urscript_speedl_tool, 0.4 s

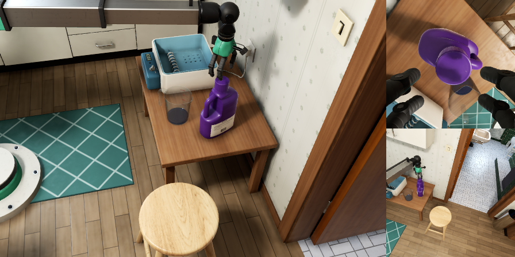R 146 941 1154, 0 100 0, -53 0 -85, 68, tips 19 -42 146, 18 42 147, -18 42 146, -18 -42 146. Camera 1274, 3 74 67, 100 -4 0

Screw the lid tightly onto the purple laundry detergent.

halt
